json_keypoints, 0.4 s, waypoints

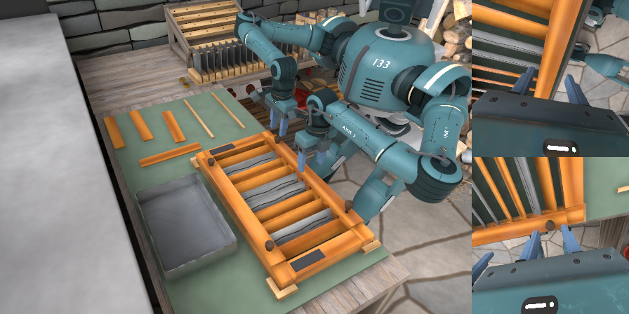R 371 -57 924, 0 0 -100, 0 -100 0, 42. L 367 115 905, -1 1 -100, -100 -3 1, 60. Base. Camera 888 642 1544, -35 -67 -66, -89 46 0
{"right": {"points": [371.2, -57.3, 1043.6, 370.5, -26.2, 923.6, 370.6, -88.7, 923.7]}, "left": {"points": [368.6, 114.3, 1024.9, 327.1, 114.1, 905.3, 407.5, 116.4, 904.5]}, "base": [0.0, 0.0, 0.000]}

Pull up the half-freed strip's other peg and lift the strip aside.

{"right": {"points": [370.1, -57.5, 1001.8, 370.0, -26.0, 881.9, 370.1, -88.5, 881.7]}, "left": {"points": [368.0, 112.3, 989.8, 328.1, 113.0, 869.7, 408.5, 113.5, 869.9]}}
